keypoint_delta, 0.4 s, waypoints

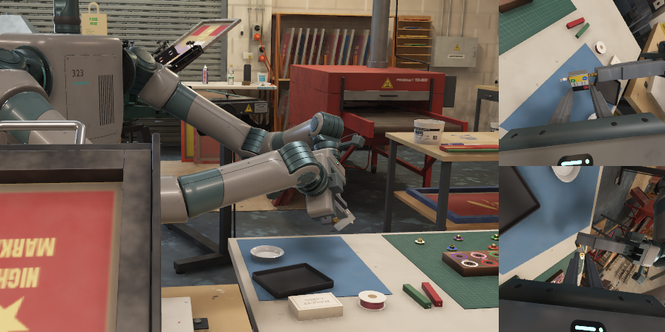R 214 366 1239, 46 55 70, -5 -77 64, 13. L 200 412 1281, 0 79 -62, -46 -55 -70, 40. Camera 502, 0 21 98, 100 -2 0

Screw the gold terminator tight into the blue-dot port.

R499499500500490509501510492 L500500500518521528482478472
